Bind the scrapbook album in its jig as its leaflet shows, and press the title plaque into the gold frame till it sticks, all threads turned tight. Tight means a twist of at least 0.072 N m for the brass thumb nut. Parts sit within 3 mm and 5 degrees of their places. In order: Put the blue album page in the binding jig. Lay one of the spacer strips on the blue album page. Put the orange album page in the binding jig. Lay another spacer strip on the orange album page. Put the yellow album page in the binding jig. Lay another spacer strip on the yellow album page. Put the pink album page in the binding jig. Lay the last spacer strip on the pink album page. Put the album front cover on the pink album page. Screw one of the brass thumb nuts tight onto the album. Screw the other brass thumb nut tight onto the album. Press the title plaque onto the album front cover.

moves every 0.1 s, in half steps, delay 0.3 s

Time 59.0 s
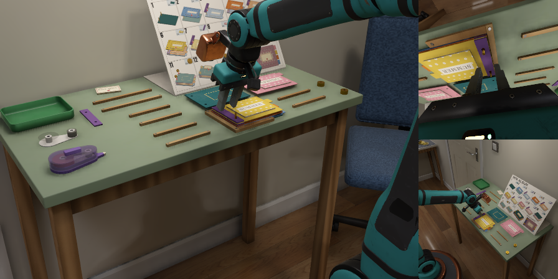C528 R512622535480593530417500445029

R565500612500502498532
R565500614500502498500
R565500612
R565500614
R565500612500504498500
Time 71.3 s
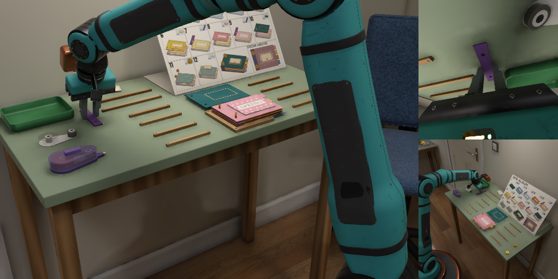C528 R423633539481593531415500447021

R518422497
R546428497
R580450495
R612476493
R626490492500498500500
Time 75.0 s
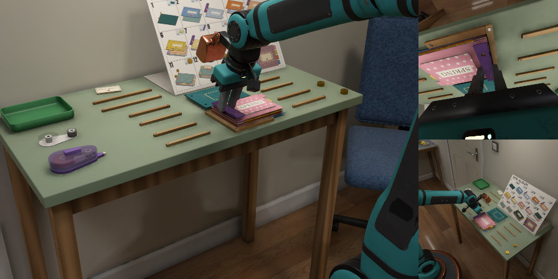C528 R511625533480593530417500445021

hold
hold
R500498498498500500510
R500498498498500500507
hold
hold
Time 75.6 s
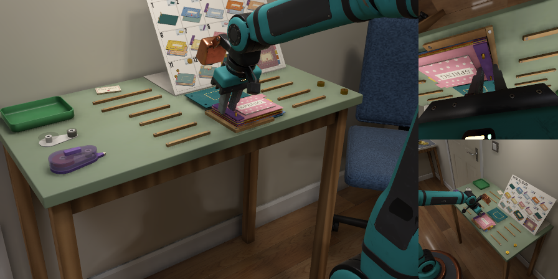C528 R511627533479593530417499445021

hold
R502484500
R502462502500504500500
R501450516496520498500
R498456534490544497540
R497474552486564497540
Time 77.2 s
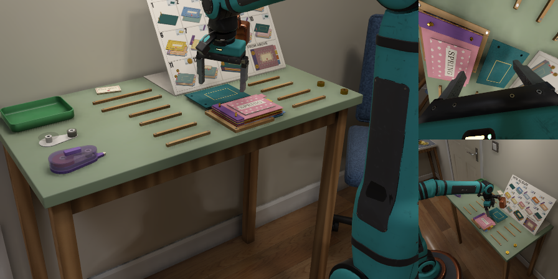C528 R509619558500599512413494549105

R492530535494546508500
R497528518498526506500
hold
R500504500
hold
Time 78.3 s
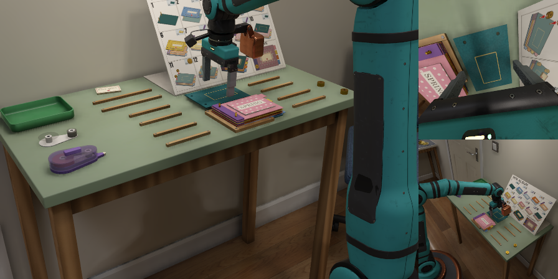C528 R507625568496600506445492583110

R500512498
R500504500
R498500500
R498498502
R498500500
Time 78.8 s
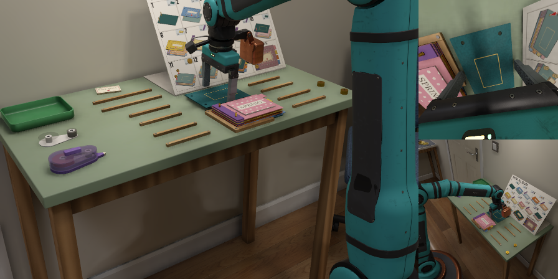C528 R507630568496600506445493583110

R498502500
R500504498
R500504500
R500502500
R498502500
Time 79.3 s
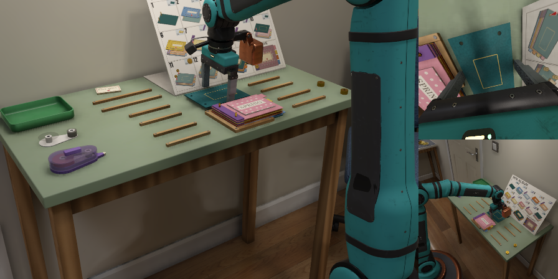C528 R506631569496600506445493583110

R498502500
R498502500
hold
hold
hold
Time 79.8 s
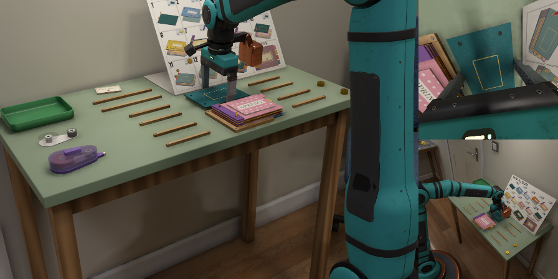C528 R506632569496600506445493583110

R500498498500500500488
hold
hold
hold
R502488498
R502470498
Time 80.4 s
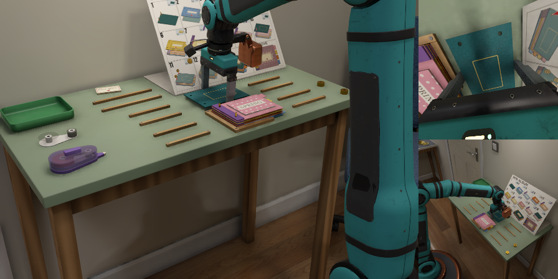C528 R506632569496600506445493583109

R504448492
R509432483500500498500
R522436465502500498500
R538454440502500496500
R551476419504502496500
R559488408504502494500
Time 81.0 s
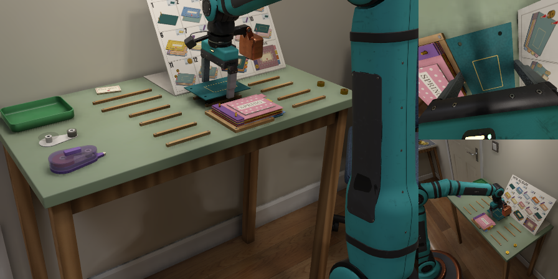C528 R507623568496600506445493583109

R562496406504500494500
R561500408502500494500
R551508423502500496500
R537516446
R520518469
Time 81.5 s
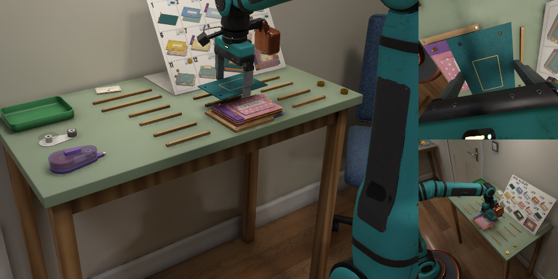C528 R519619550500600509445492583109

R509512485500500498500
hold
hold
hold
hold
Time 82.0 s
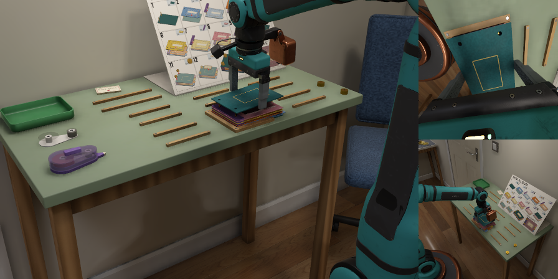C528 R525622540502600510445493583109

R500502500
R500506500
R500510500
R500508498
R502506496
R504502498
R504502500
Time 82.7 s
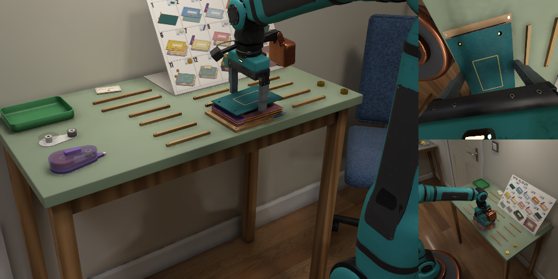C528 R525624540502600509445493583109

R502500502
R500502502
R500502498
R500502496
R500502496
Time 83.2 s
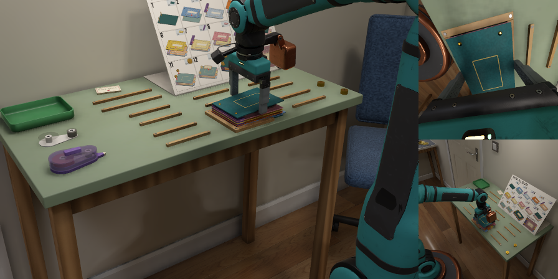C528 R525625541502600509445493583109

hold
hold
hold
hold
R502498498500500500510
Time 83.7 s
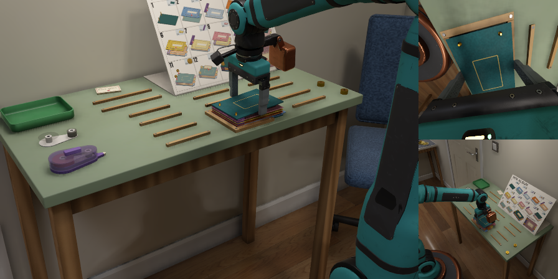C528 R525626540502600510445493583109

hold
hold
R500498498
hold
hold
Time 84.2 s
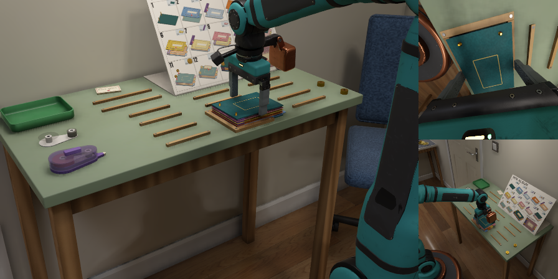C528 R525626540502600509445493583110

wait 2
R504474498500498500500
R510454501500492500460
R531452520500474502460
R553468545498456500460
R570486562496442500460
R576494570496438498474
R578498567498438498500
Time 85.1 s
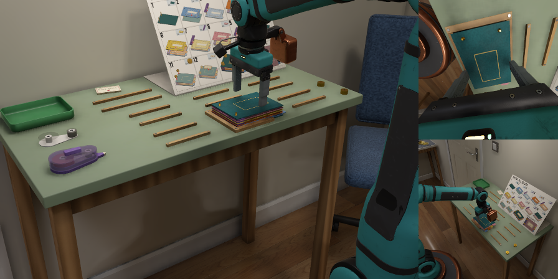C528 R528620542500600509437493577070

R580498567498438498500
R578500567498438498500
R578500567498436498500
R578500567498436498500
R578498567498438496500
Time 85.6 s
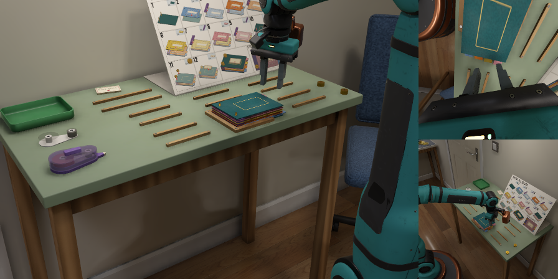C528 R546619558497600505408495539036

R580500567500438496500
R578500567500438496500
R578498567500436496500
R578500567500438496500
R578502565500438496500
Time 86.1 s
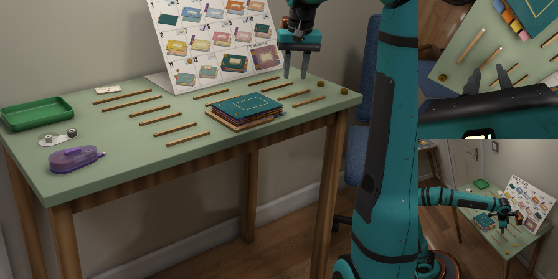C528 R563620574497600502401497490036

R574508562500442496500
R557522547500456496500
R536532528500472496500
R517526511
hold
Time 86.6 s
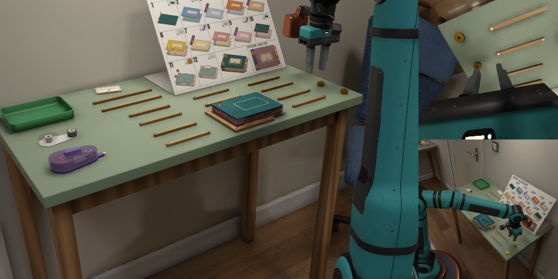C528 R581621589499600500416499445036

hold
R500496498
hold
hold
hold
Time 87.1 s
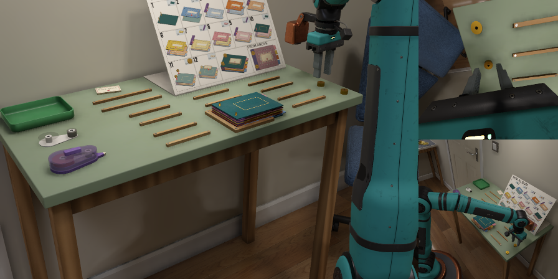C528 R584625592500600500421500439036

R500512498
R500526498
R500534498
R500532498
R500520496
R500508498
hold
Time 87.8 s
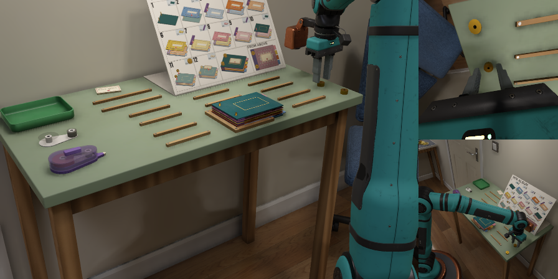C528 R584631592500600500421500439036

hold
R500498498500498502478
hold
R500496498500500500500
hold
R500484498
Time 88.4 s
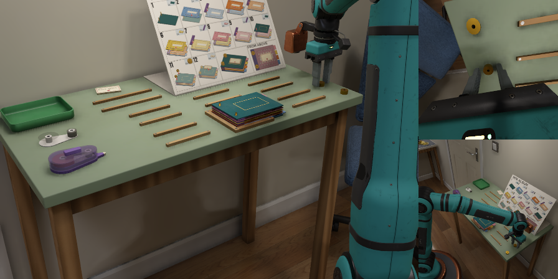C528 R584632592500600500421500438021

R500462498500500500492
R496438492502494500500
R487420483502484500500
R470428464500466500500
R449452445500444500500
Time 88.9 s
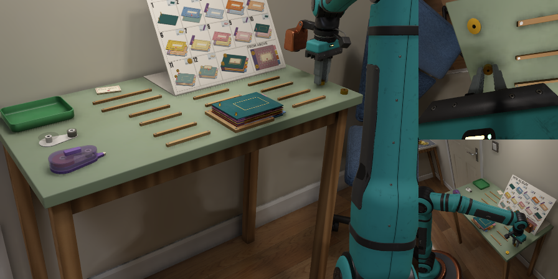C528 R584629592500600500421500438020

R432478428500428500500
R425492420500420500500
R425498420498420500500
R425500420498420502500
R425500420498418502500
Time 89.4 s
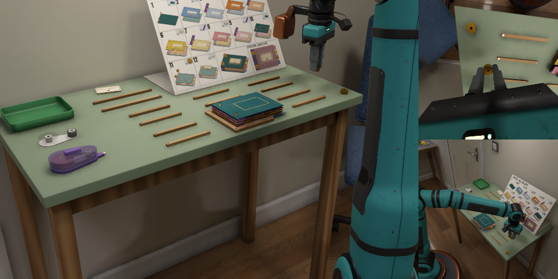C528 R574618582501600501450501414020

R423498420500418502500
R423500420500418500500
R423500420498418500500
R423498420498418500500
R425500420498418502500
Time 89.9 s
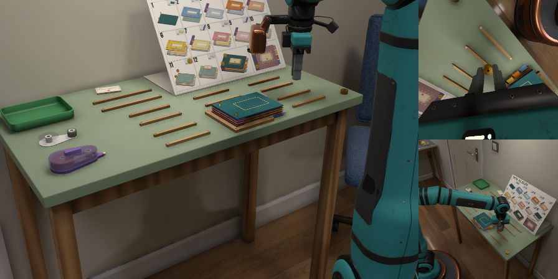C528 R557618564500600501512501401020

R425500418500420502500
R425500418500420502500
R423498418500418500500
R423498420498418500500
R423500420498418500500
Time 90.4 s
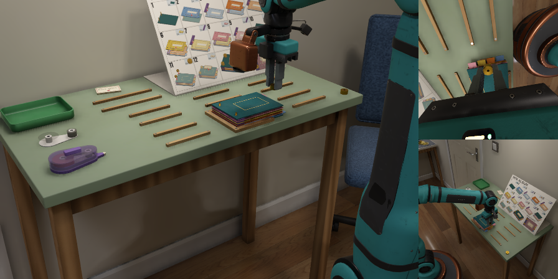C528 R540618547500600501569501427020

R425502422498420500500
R434508432498428502500
R451518447498446502500
R470522468498466502500
R487514483500484500500
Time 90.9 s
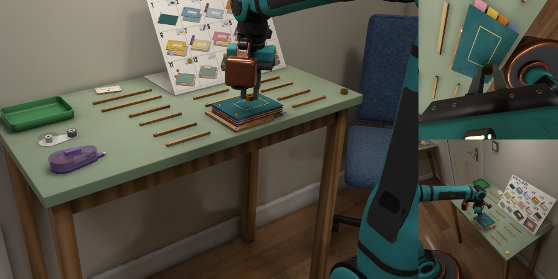C528 R522619529500600501599500483020

hold
hold
hold
R500498500
R500502500
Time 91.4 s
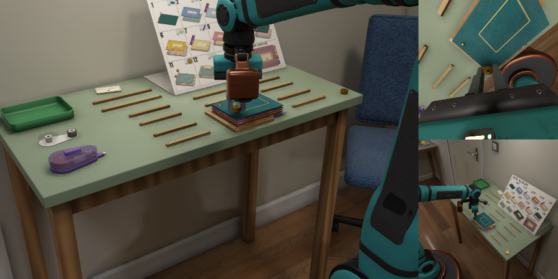C528 R517622524500600500600500503020

R502506500
R502510498
R502510498
R500506498
hold
hold
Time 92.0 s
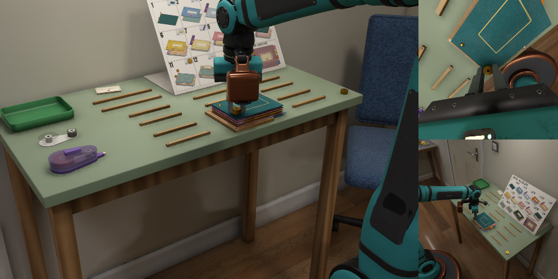C528 R517624524500600500600500503020

hold
R500498500500544500500
R500498498500590500500
R500498498500620502500
R500498498500626502500
R500498500500628502500
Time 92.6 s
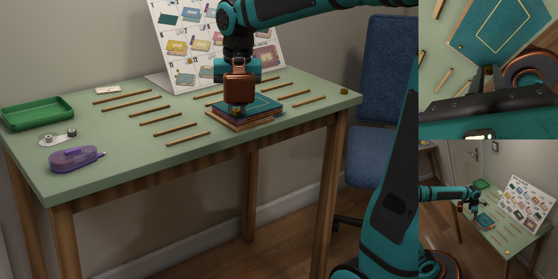C528 R517624524500600500598500479020

R500498500500628500500
R502498500500628502500
R502498500500626502500
R502498500500626502500
R502498500500626500500
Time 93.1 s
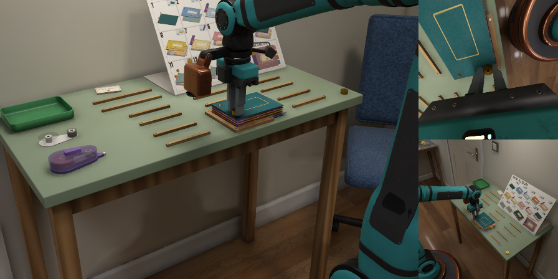C528 R517624524500600500535500406020

R502500500500628500500
R502500500500628500500
R502500500500628500500
R502500500500628500500
R502500498500628500500
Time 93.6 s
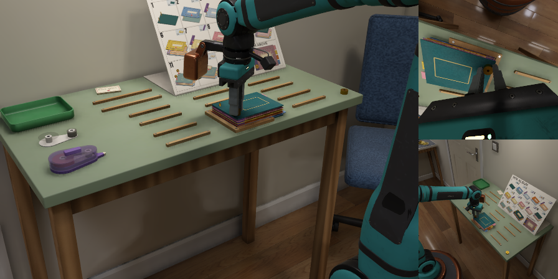C528 R517624524499600500439499420020

R502500498500628500500
R502500498500628500500
R502500498500628500500
R502500498500626500500
R502500498498626500500
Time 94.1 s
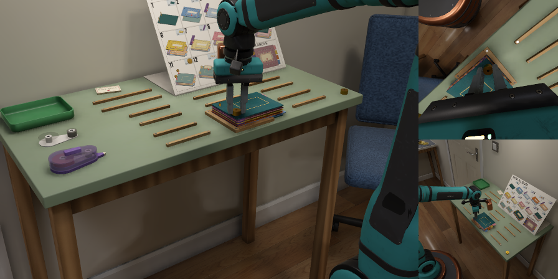C528 R517624524499600500400499509020

R502500498498628500500
R502500498498628500500
R502500496500628500500
R502500496498628500500
R502500496498628500500
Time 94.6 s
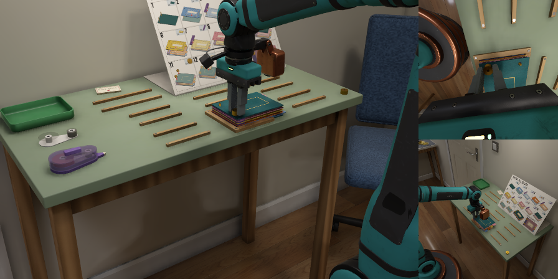C528 R517624524499600500455499589020

R500500498498626500500
R500500498498626500500
R500500498498596500500
R500500498498552500500
hold
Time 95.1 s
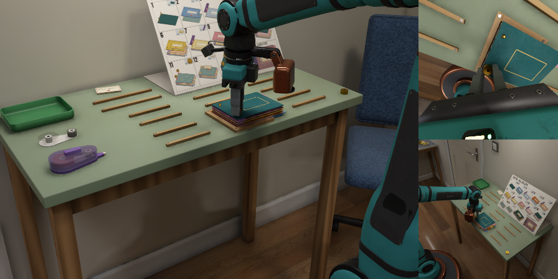C528 R517624524500600501551500586020

hold
hold
R500500500500456500510
R500500500500410500509
R500498500500378500500
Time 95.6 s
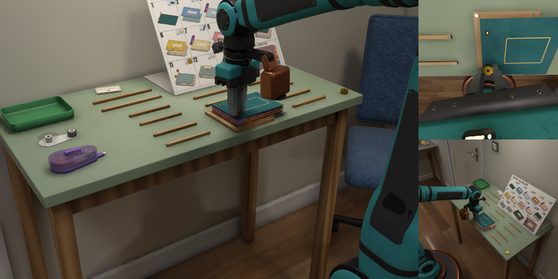C528 R517624524500600500570500572020

R500496498500372500500
R500498498500372500500
R500498498500372500500
R502498498502372500500
R502498498502370502500
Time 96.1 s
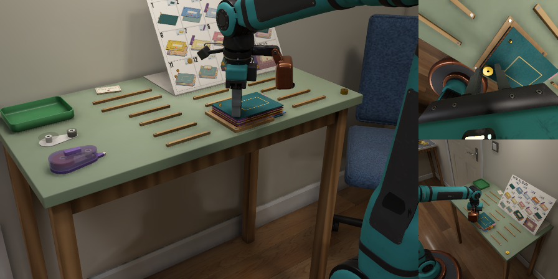C528 R517625524500600500493500600029

R502498498500370502500
R500498498500372500500
R500498500502372500500
R500498498502372500500
R502498498500372500500
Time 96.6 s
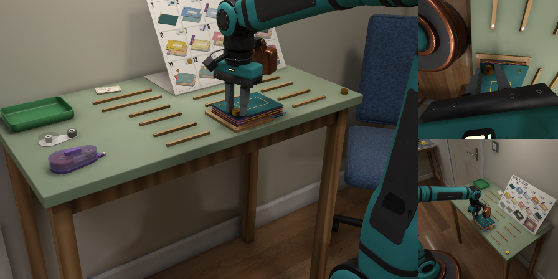C528 R517625524500600500411500546029

R502498498500372500500
R502498500500372500500
R502496500500372502500
R502496498500372502500
R500498498500372500500
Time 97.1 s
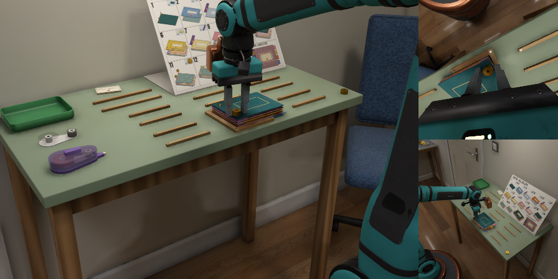C528 R517625524500600500414500449029

R500498498500372500500
R500498500500372500500
R502498500500372500500
R502498498500372500500
R502498498500372500500
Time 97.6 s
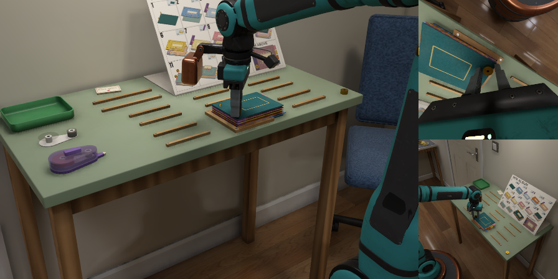C528 R517625524500600500498500400029

R500498498500372500500
R500498500500372500500
R500498498500372498500
R502498498500372498500
R502498498500372498500
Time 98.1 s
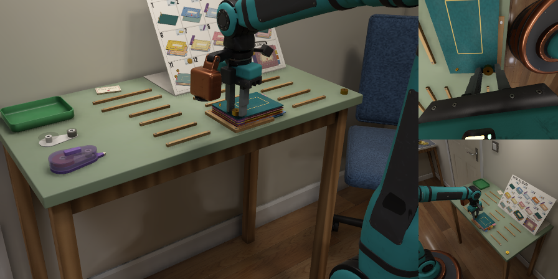C528 R517625524499600501584501446029

R502498500500392500500
R500498500500434500500
R500498498500494500485
R500498498500558500500
R502498498500602500500
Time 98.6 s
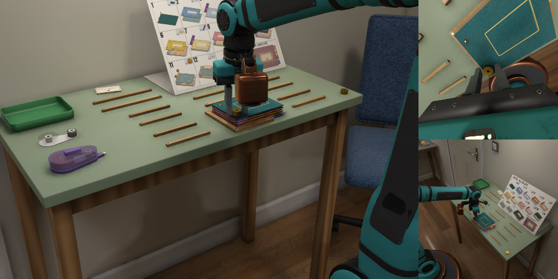C528 R517625524499600500596500530029

R500498498500624500500
R500498498500628500492
R500498498500628500500
R502498498500628502500
R502498500500628502500
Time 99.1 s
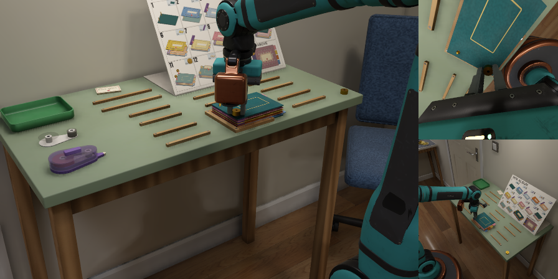C528 R517625524500600500592500461020

R502498500500628502500
R502498500500628500500
R502498498500630500500
R502498498500630500500
R502498498500628500500
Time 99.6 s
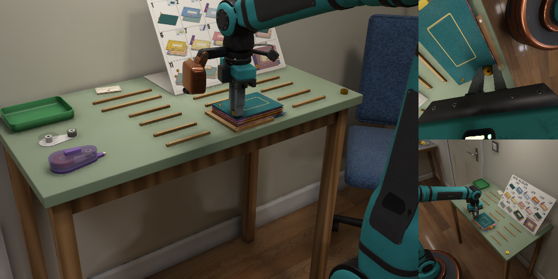C528 R517625524500600500515500401020

R500498498500628500500
R500498498500628500500
R500498498500628500500
R502498498500628500500
R502498498500628500500
